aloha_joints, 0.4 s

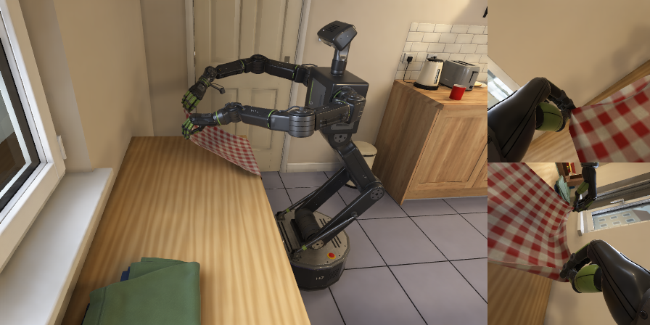R joints 96 38 -104 63 -35 35 82, 692 -165 1005, 61 13 -78, 6 97 21, 0, tips 14 56 117, 22 46 122, 3 59 127, -13 49 122, -28 52 109. L joints 93 35 -100 88 24 -45 81, 695 133 1005, 51 -7 -86, -85 10 -52, 0, tips 12 -53 119, 21 -54 125, 4 -59 126, -12 -50 122, -28 -52 109. Torso joints 397. Base. Camera 690 1320 1574, -17 -85 -51, -99 16 5
[1.616, 0.616, -1.753, 1.528, 0.426, -0.789, 1.415, 0.00, 0.012, -0.053, 0.119, 0.021, -0.054, 0.125, 0.004, -0.059, 0.126, -0.012, -0.050, 0.122, -0.028, -0.052, 0.109, 1.676, 0.655, -1.813, 1.098, -0.609, 0.616, 1.431, 0.00, 0.014, 0.056, 0.117, 0.022, 0.046, 0.122, 0.003, 0.059, 0.127, -0.013, 0.049, 0.122, -0.028, 0.052, 0.109, 0.397, 0.000, 0.000, 0.000]

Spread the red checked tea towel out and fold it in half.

[1.538, 0.543, -1.713, 1.357, 0.297, -0.700, 1.457, 0.00, 0.020, -0.076, 0.104, 0.019, -0.034, 0.115, 0.004, -0.046, 0.120, -0.012, -0.051, 0.122, -0.027, -0.052, 0.109, 1.582, 0.572, -1.723, 0.926, -0.581, 0.602, 1.294, 0.00, 0.020, 0.076, 0.104, 0.019, 0.035, 0.116, 0.005, 0.043, 0.118, -0.013, 0.050, 0.122, -0.028, 0.052, 0.109, 0.397, 0.000, 0.000, 0.000]
